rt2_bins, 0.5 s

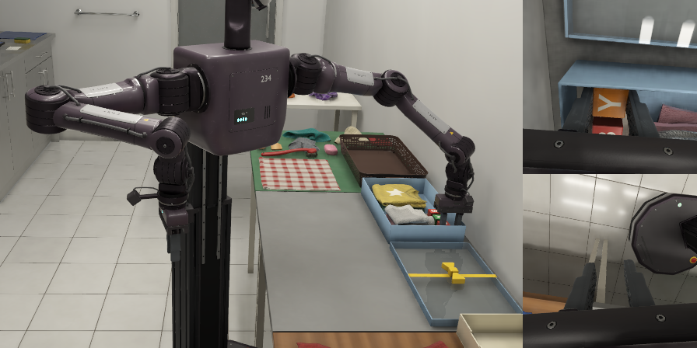R 282 -339 1011, 0 0 -100, -94 34 0, 30. L 388 631 836, 0 -1 -100, -59 -81 0, 34. Base. Camera 1364 -986 1705, -72 60 -37, 63 78 4

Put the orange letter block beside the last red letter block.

0 128 128 128 128 128 128 186 128 128 127 128 128 128 153 128 128 128
